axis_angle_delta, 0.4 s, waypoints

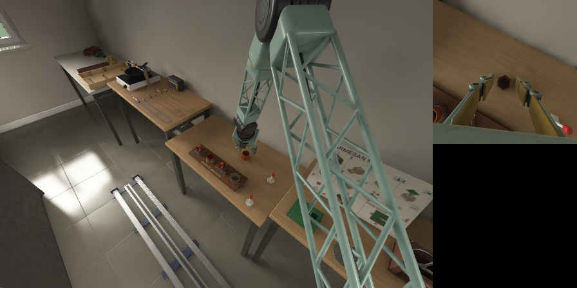R 850 239 82, 40 -7 -91, -17 -99 0, 66. Base. Head 14 45. Camera 59 230 889, 69 18 -70, 25 -97 0

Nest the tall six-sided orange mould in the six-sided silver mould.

position: 0.1 0.0 -2.0; rotation: -0.20 -0.93 0.31 0.1
base: 0.0 0.0 0.0
